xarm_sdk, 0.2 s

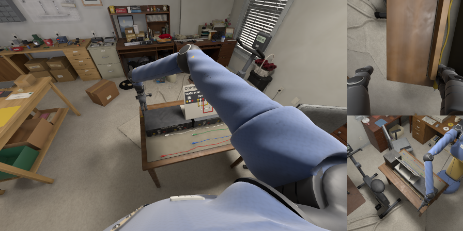R 960 68 48, 15 0 -99, -99 0 -15, 152, tips 0 -92 176, 15 91 178, -15 90 178. Base. Camera 136 -20 810, 65 -15 -75, -23 -97 0
arm.set_servo_cartesian([959.5, 67.5, 48.2, -171.3, 0.0, -90.1])
arm.set_gripper_position(850)
arm.move_thumb(0.0, -92.2, 176.2)
arm.move_index(15.2, 90.6, 177.9)
arm.move_middle(-15.2, 90.3, 178.2)
base.move(0.0, 0.0, 0.0)

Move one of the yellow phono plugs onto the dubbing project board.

arm.set_servo_cartesian([959.8, 73.5, 48.7, -171.1, 0.0, -90.2])
arm.move_thumb(0.0, -92.6, 176.3)
arm.move_index(15.2, 90.9, 177.8)
arm.move_middle(-15.2, 89.8, 178.8)
base.move(0.1, 0.2, 0.0)
